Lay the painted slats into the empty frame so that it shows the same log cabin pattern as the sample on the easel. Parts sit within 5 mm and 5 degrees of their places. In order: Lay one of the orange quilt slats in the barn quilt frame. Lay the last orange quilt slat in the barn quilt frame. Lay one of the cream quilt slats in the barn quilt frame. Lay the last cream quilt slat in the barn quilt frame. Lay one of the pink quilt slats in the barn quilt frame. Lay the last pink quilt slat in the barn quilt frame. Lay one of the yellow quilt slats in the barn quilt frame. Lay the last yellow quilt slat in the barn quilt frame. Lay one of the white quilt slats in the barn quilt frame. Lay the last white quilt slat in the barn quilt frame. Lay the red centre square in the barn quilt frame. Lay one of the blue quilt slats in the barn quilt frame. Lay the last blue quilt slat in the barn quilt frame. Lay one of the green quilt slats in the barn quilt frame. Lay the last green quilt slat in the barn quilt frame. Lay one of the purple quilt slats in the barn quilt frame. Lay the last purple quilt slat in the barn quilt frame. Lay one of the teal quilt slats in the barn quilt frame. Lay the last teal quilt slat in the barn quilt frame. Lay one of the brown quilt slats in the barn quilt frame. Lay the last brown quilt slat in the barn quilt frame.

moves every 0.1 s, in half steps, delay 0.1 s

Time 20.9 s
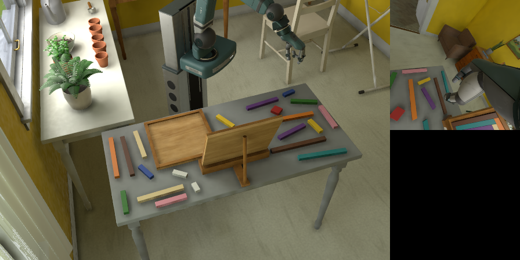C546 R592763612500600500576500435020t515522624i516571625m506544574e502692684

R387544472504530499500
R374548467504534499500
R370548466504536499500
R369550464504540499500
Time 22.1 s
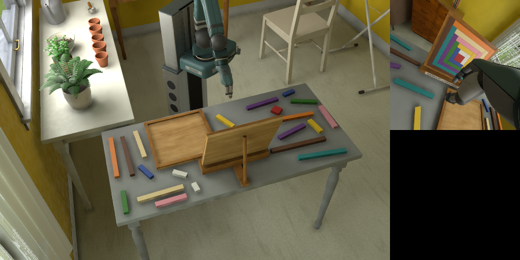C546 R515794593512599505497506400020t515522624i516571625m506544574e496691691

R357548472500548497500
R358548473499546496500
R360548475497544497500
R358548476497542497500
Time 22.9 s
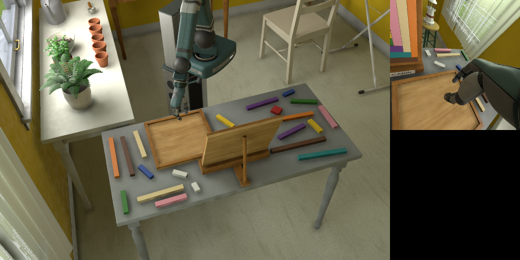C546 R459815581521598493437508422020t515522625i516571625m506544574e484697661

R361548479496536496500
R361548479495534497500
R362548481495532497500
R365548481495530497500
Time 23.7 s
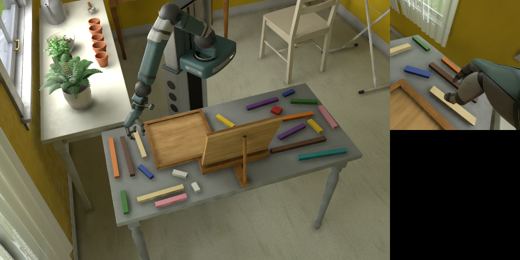C546 R402836570523595478409512459020t515522625i516571625m506544574e453721641

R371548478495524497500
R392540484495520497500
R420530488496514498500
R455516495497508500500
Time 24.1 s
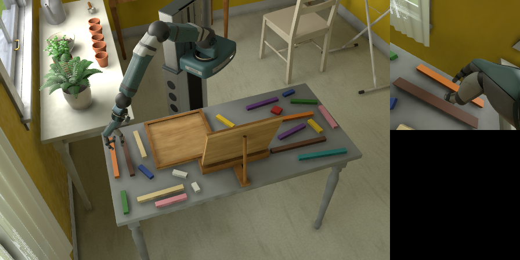C546 R378845565522593471404515474020t515522625i516571625m506544574e441737637

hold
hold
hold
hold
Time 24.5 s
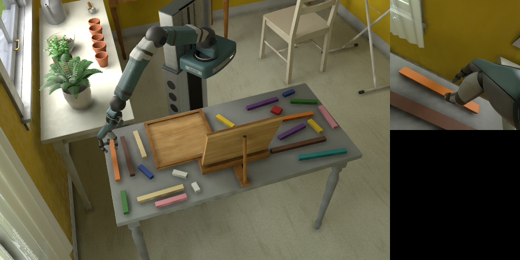C546 R375847564521593470404515476020t515522625i516571625m506544574e440739637

hold
R510498469496500501500
R522498440493498501500
R527502425493498498500
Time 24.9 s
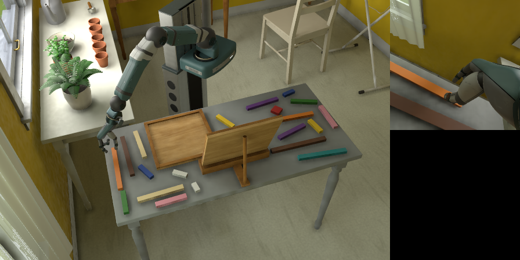C546 R375846562521592468404514476020t515522624i516571625m506544574e440740636

R527502425493498498500
R520500453494498500500
R508498485
hold
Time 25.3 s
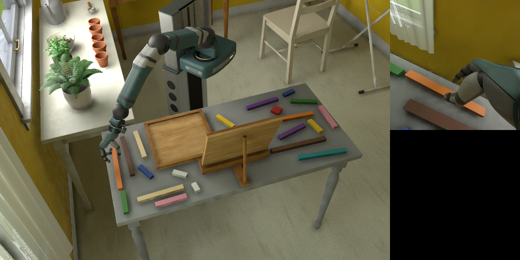C546 R380847548523591465404514474020t515522625i516571625m506544574e443745630

hold
R506502489499502499500
R510500481496502498500
R506500486
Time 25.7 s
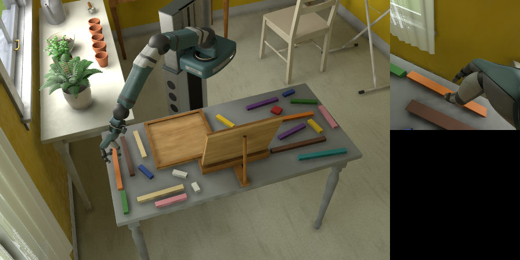C546 R381847546523590463404514474020t515522624i516571625m506544574e444745630

hold
hold
R499510499
R499522499
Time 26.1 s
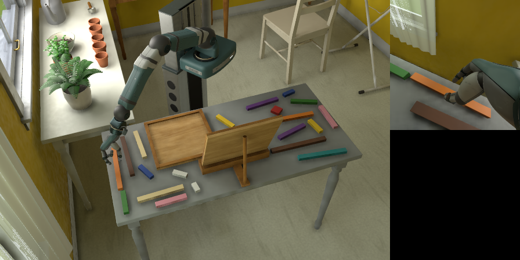C546 R382847545523590463404514474020t515522624i516571625m506544574e443746629

R500536500
R500544500
R500540500
R500526500
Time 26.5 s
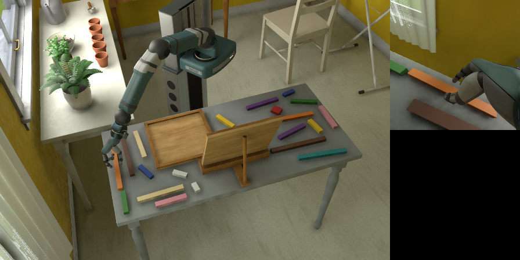C546 R382855544523590463404514474020t515522625i516571625m506544574e442752628

R500512500500500500500
hold
hold
hold
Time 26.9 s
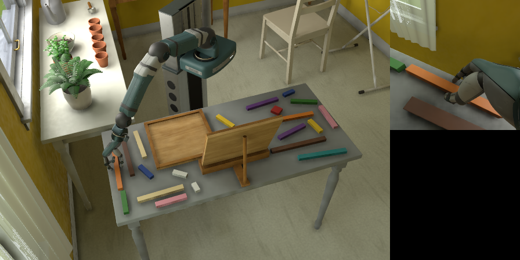C546 R382857544523590463404514474020t515522625i516571625m506544574e442754627

Rt500505500i500496500
hold
Rt500505500
Rt500505500i500496500
Rt500505500i500496500
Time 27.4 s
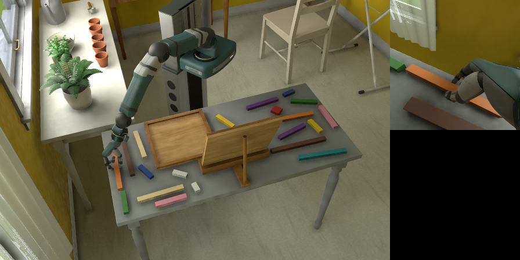C546 R382857544523590463404514474013t515527625i516568625m506544574e442753627

Rt500505500i500496500
Rt499500500i499500500
Rt500505499i500495499m500500499
Rt501510497i501491497m500500497
Rt501513496i502487496
R501498501m500500497
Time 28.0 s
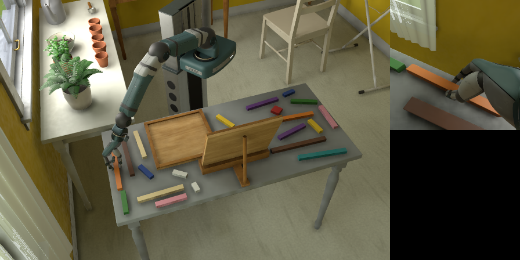C546 R382857544523590463404514474009t515530625i516565625m506544572e442754627

R501492501t501513496i502487496m500500497
R500478500m500500497
R500466500503498500500m500500497
R507450502511484503500m500500497
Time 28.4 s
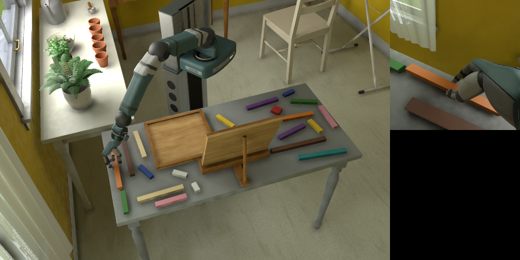C546 R382855544523590463404514474008t515531624i516565625m506544569e442752628

R520436504524466508500
R531432507535448512500m500500497
R540436512543432512500
R547446517548422511500m500500497
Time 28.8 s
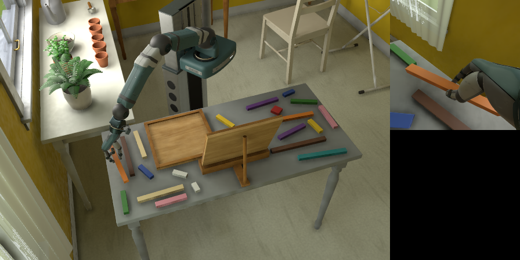C546 R385843546524596484412514455008t515531624i516565625m506544566e445744629

R551458521545418508500
R554468527544416504500
R555478531541416501500
R553488533538414498500
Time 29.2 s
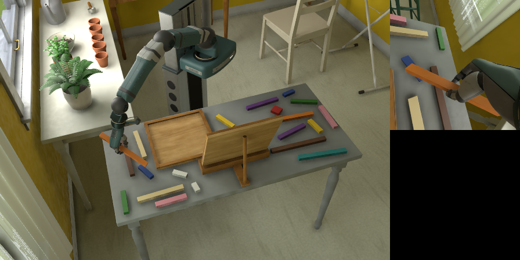C546 R397833554510594533457534416008t515531624i516565625m506544563e450739628

R556496536536414495500
R557504540535414491500
R557508543532412488500
R557514543529412485500
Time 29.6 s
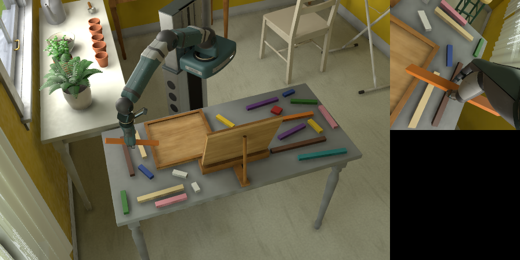C546 R406832562487584553508554416008t515531624i516565625m506544563e453738626

R559518542528412480500
R560520540525414477500
R562524539521414473500
R563526538522414470500
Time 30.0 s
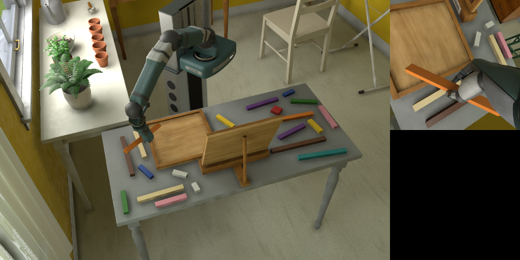C546 R418835571462577551562562452008t515531624i516565625m506544563e457737624

R565530533520414466500
R558530526516424467500
R546526518511442474500
R529518514508464482500
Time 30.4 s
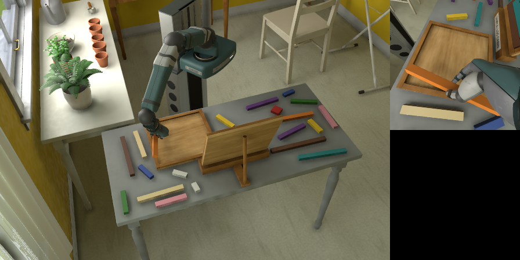C546 R431841577453582534588547509008t515531624i516565625m506544563e462738621

R511506506503484492500
hold
R499500501
hold
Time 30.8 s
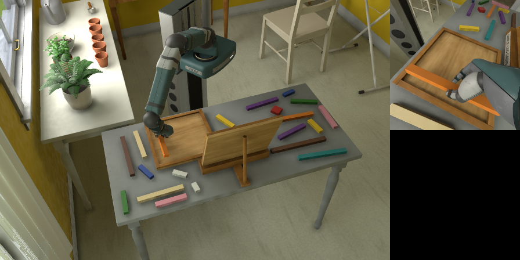C546 R435843579455585529589539525008t515531624i516565625m506544563e464739620

hold
R501512501501502501500
R503528500
R504540499501502501500
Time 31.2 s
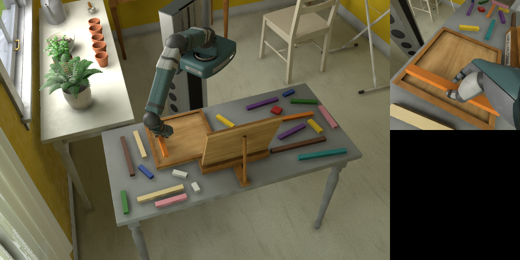C546 R435845579455584530589539524008t515531624i516565625m506544563e463741619

R503542500
R501528499
R500514497
hold
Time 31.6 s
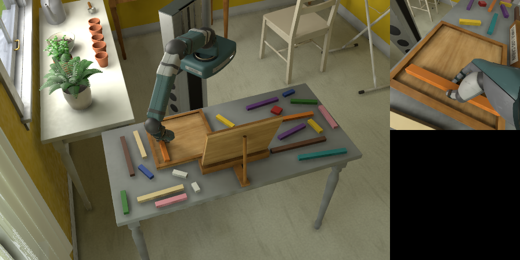C546 R436852579455584531589539524008t515531624i516565625m506544563e463745617

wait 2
R500498500t501506498i501493498
Rt499500500i500499500
R500498500t500498500i500502500
Rt500496500i500504500
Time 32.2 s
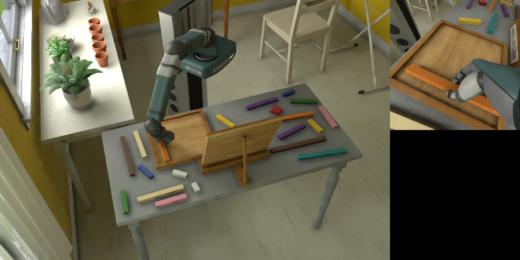C546 R435853579455584530589539524010t515530624i516566625m506544563e463745617

R496498498t500496500i500504500
R489498497
R486500496499500499500t500496500i500501500m500500503
R486500496m500500506
